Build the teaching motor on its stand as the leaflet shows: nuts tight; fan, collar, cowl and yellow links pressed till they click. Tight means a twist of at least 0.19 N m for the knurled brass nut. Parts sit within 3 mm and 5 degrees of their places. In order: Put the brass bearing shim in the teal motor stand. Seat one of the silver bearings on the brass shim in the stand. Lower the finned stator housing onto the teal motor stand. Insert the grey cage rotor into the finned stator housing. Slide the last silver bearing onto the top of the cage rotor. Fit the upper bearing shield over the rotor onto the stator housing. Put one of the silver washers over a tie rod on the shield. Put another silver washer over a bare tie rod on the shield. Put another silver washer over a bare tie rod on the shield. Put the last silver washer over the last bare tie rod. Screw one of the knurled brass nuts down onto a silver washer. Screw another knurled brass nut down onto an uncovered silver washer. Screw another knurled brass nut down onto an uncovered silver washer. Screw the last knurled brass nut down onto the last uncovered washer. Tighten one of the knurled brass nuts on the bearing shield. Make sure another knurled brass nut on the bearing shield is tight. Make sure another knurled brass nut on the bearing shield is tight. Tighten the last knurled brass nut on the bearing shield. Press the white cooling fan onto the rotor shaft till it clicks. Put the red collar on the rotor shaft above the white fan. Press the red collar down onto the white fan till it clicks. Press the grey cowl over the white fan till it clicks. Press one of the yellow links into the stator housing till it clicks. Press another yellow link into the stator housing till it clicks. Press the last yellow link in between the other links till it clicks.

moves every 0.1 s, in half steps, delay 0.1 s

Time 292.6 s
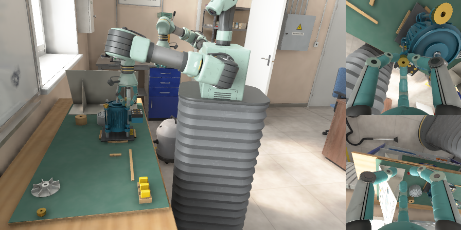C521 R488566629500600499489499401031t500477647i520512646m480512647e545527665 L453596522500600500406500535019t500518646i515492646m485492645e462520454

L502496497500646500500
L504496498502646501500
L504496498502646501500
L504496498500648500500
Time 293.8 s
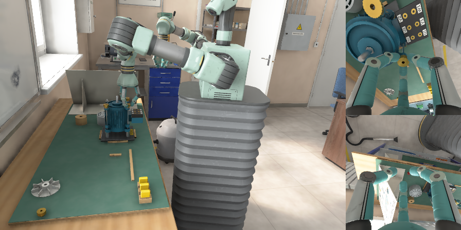C521 R488566629500600499489499401031t500477647i520512646m480512647e545527665 L453596522500600500598500520019t500518646i515492646m485491645e464513456

L502494497500642500500t500493497i490506495m509504496
L504494498500614500500t500498499i496502498m503501499
L504496498500578500500t500501500i501500500m499500500
L502496497500528500500t500502500i502499500m499499500
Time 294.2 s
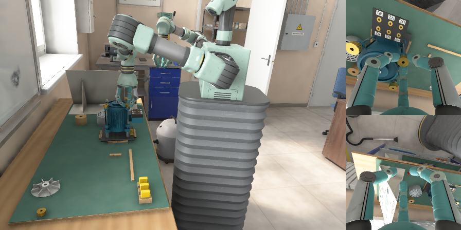C521 R488566629500600499489499401031t500477647i520512646m480512647e545527665 L453595522500600500578500438020t500518646i515491647m484491646e464511457

L501496498500484500500t500503500i503499500m498498500
L501496498500432500500t500503500
L503498499500390500500
L504498498500364500500t500502500i503498500m499499500
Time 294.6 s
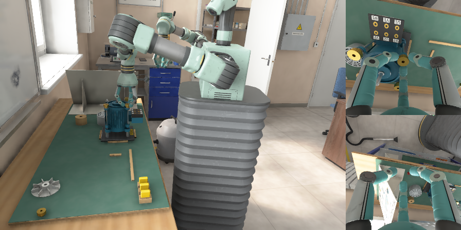C521 R488566629500600499489499401031t500477647i520512646m480512647e545527665 L453595522500600500581500441026t500521646i518490647m482489646e464511457

L502500497500356500500m498499500
L502498497500354500500e497506501
L502498497500354500500
L501496498501354503500
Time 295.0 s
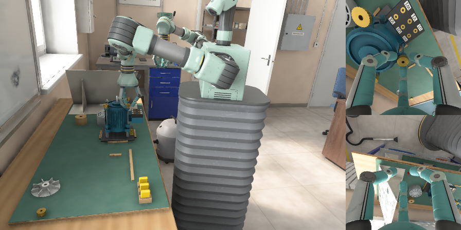C521 R488566629500600499489499401031t500477647i520512646m480512647e545527665 L453595522501600500596499529030t500523646i520489646m480488646e464512456

L502498497502354501500
L502498497500354500500t500501500
L502498497500354500500
L502498497500354500500
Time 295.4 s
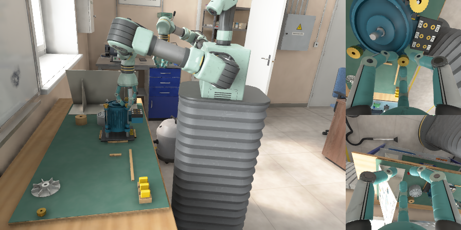C521 R488566629500600499489499401031t500477647i520512646m480512647e545527665 L453595522500600500541500591031t500524646i521488647m480488646e463514455

L503498499500354500500
L504498498500352500500
L504498498500354500500
L502496497500354500500
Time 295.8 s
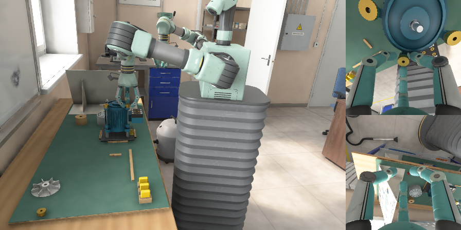C521 R488566629500600499489499401031t500477647i520512646m480512647e545527665 L453595522500600500457500590031t500524646i521488647m480488646e462517454

L502498497500354500500
L501498498500354500500
L503498499500354500500
L503498499500354500500
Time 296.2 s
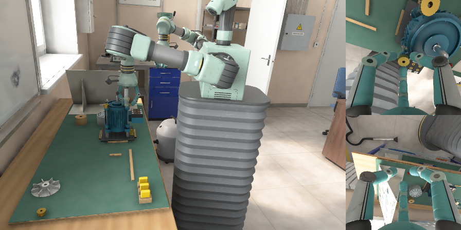C521 R488566629500600499489499401031t500477647i520512646m480512647e545527665 L453595522501600500404501527031t500524646i521488647m480488646e462520453

L504498498500354500500
L502498497500352500500
L502498497500352500500
L502498497500354500500
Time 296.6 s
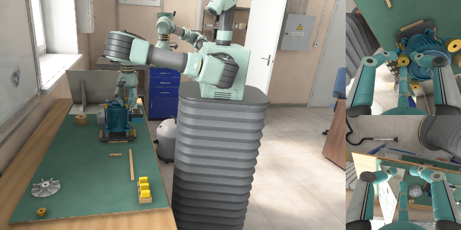C521 R488566629500600499489499401031t500477647i520512646m480512647e545527665 L453595522500600500417500444031t500524646i521488647m480488646e461525452

L502498497500354500500
L502498497500354500500e496524502
L501498498500358500500t500497500i496502500m503502500
L503498499500386500500
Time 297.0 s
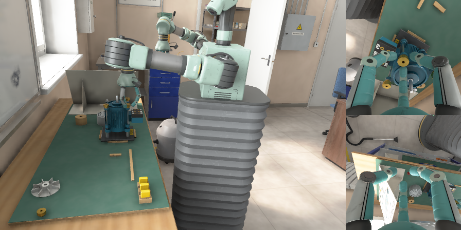C521 R488566629500600499489499401031t500477647i520512646m480512647e545527665 L453595522500600500488500401031t500524646i521488647m480488646e460529452

L503498499500420500500t500496500i496502500m504502500
L504496498500458500500t500496501i496502500m504502500
L502498497i496502500m504502500
Lt500496500m501501500
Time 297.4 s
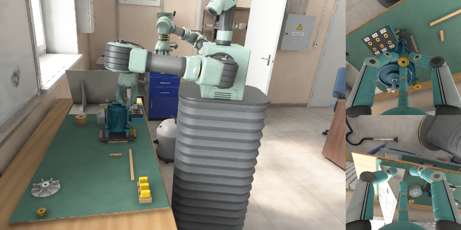C521 R488566629500600499489499401031t500477647i520512646m480512647e545527665 L453595522500600500533500406022t500519647i516491647m484490647e460531452

Lt500497498i495503497m504503497
Lt500493496i490506494m509506495
Lm510506495
Lm509506496
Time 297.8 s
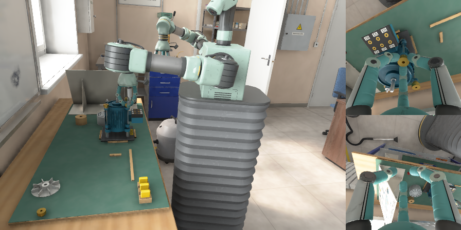C521 R488566629500600499489499401031t500477647i520512646m480512647e545527665 L453595522500600500534500406019t500518646i515492646m485491646e460531452

Lt500492496i487506494m512507494
Lt500487494i482509490m517510490
L502498497500512500500t500487493i481510489m518511489
L502498497500554500500t500486493
L502498497500598500500i481510488
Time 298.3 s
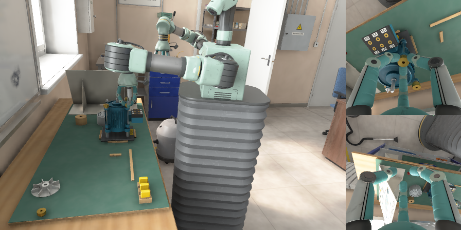C521 R488566629500600499489499401031t500477647i520512646m480512647e545527665 L454596522501600500526500403018t500517645i515492646m485491646e460531452

L502498497502630501500i480510488m519511488
L501496498502640501500t500485492i478511486m521512486
L501496498500644500500t500482490i476512484m524513484
L501496498499644502500i475513483m525514483
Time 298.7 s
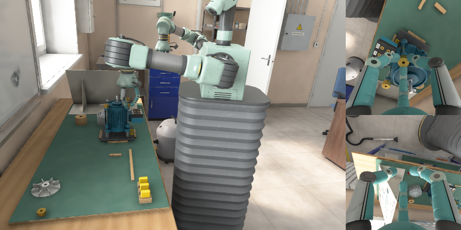C521 R488566629500600499489499401031t500477647i520512646m480512647e545527665 L454596522500600500460500409018t500517645i514492646m485491646e461527452

L503496499499644502500
L503496499502642501500
L503496499500642500500
L503496499500642500500
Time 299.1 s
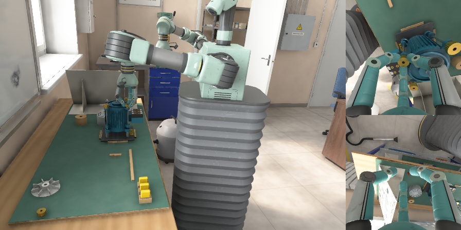C521 R488566629500600499489499401031t500477647i520512646m480512647e545527665 L453596522500600500402500479017t500517645i514492646m485491646e461522453

L503496499500642500500
L504496498500644500500
L504496498500644500500
L504496498500638500500
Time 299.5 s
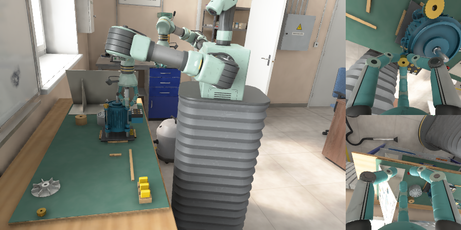C521 R488566629500600499489499401031t500477647i520512646m480512647e545527665 L453596522500600500419500559017t500517645i514492646m485491646e462518454

L504496498500622500500
L504496498500604500500
L504496498500594500500
L504496498500590500500
